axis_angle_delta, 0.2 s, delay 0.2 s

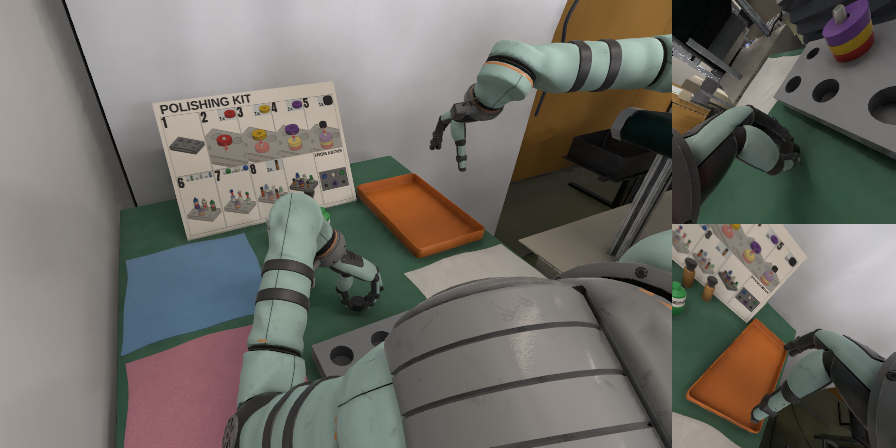R 576 -62 210, 0 0 -100, 100 0 0, 81, tips 13 -10 103, 18 89 104, 3 90 105. L 427 170 29, 0 0 -100, 18 98 0, 16, tips 13 -25 104, 18 -52 105, 3 -55 105. Base. Camera -11 349 532, 78 -25 -58, -30 -95 0

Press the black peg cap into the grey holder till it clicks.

right position: 0.0 0.0 0.0; rotation: 0.27 -0.96 -0.04 0.1
left position: -1.6 -0.1 6.0; rotation: -0.81 0.07 -0.58 0.8; gripper: 0.1; thumb: 0.1 -2.2 -0.8; index: -0.1 1.3 -0.5; middle: 0.1 0.9 -0.4
